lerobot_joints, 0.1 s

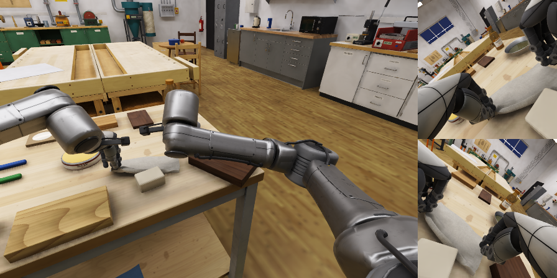R joints 57 48 -45 119 38 -99 73, 676 -194 62, 8 -1 -100, 98 -17 9, 0, tips 18 48 133, 25 57 137, 6 51 134, -11 55 131. L joints 88 37 -71 84 -123 65 -122, 716 -26 48, 13 -3 -99, -96 24 -13, 0, tips 17 -44 135, 25 -51 135, 7 -56 137, -11 -51 132. Torso joints 578. Camera 136 -42 449, 75 -39 -53, -46 -89 0
{"right_j1.pos": 57.1, "right_j2.pos": 48.4, "right_j3.pos": -45.4, "right_j4.pos": 118.6, "right_j5.pos": 37.6, "right_j6.pos": -98.9, "right_j7.pos": 73.3, "right_grip.pos": 0, "right_thumb_x.pos": 18.2, "right_thumb_y.pos": 47.9, "right_thumb_z.pos": 132.6, "right_index_x.pos": 25.5, "right_index_y.pos": 57.4, "right_index_z.pos": 136.5, "right_middle_x.pos": 5.8, "right_middle_y.pos": 51.2, "right_middle_z.pos": 133.7, "right_ring_x.pos": -11.1, "right_ring_y.pos": 55.4, "right_ring_z.pos": 131.3, "left_j1.pos": 88.1, "left_j2.pos": 37.1, "left_j3.pos": -71.5, "left_j4.pos": 84.2, "left_j5.pos": -123.0, "left_j6.pos": 65.2, "left_j7.pos": -121.7, "left_grip.pos": 0, "left_thumb_x.pos": 17.4, "left_thumb_y.pos": -43.9, "left_thumb_z.pos": 134.9, "left_index_x.pos": 25.3, "left_index_y.pos": -51.3, "left_index_z.pos": 134.6, "left_middle_x.pos": 6.7, "left_middle_y.pos": -56.2, "left_middle_z.pos": 136.8, "left_ring_x.pos": -11.0, "left_ring_y.pos": -51.2, "left_ring_z.pos": 131.7, "t1.pos": 578.1}

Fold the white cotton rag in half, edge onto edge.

{"right_j1.pos": 57.1, "right_j2.pos": 48.4, "right_j3.pos": -45.5, "right_j4.pos": 118.6, "right_j5.pos": 37.6, "right_j6.pos": -98.9, "right_j7.pos": 73.3, "right_grip.pos": 0, "right_thumb_x.pos": 18.3, "right_thumb_y.pos": 47.5, "right_thumb_z.pos": 133.0, "right_index_x.pos": 25.5, "right_index_y.pos": 54.4, "right_index_z.pos": 135.5, "right_middle_x.pos": 6.1, "right_middle_y.pos": 54.1, "right_middle_z.pos": 134.7, "right_ring_x.pos": -11.0, "right_ring_y.pos": 55.4, "right_ring_z.pos": 131.3, "left_j1.pos": 86.7, "left_j2.pos": 38.5, "left_j3.pos": -72.1, "left_j4.pos": 88.6, "left_j5.pos": -127.2, "left_j6.pos": 64.1, "left_j7.pos": -118.0, "left_grip.pos": 0, "left_thumb_x.pos": 19.0, "left_thumb_y.pos": -63.0, "left_thumb_z.pos": 127.4, "left_index_x.pos": 22.3, "left_index_y.pos": -42.3, "left_index_z.pos": 130.5, "left_middle_x.pos": 6.1, "left_middle_y.pos": -48.1, "left_middle_z.pos": 133.0, "left_ring_x.pos": -11.0, "left_ring_y.pos": -51.2, "left_ring_z.pos": 131.7, "t1.pos": 578.1}
